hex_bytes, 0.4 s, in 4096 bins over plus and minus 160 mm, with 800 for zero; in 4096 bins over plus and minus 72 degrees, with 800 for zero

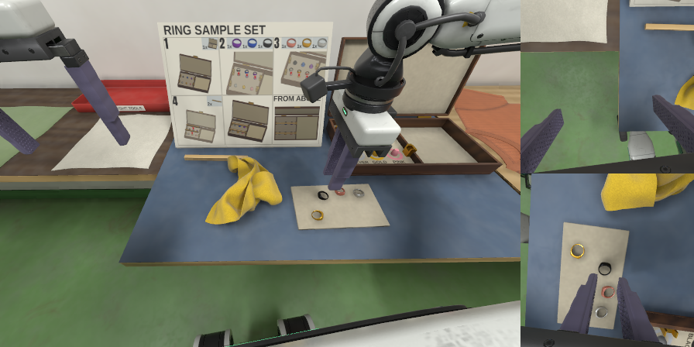R 150 307 260, 0 100 0, -3 0 100, 29. L -292 195 242, 0 100 0, 99 0 15, 128. Base. Head -9 49. Camera 376, 0 75 66, 100 0 0

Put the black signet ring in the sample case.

8337C48F68017FC834C5E800800800800800800000800800800800800
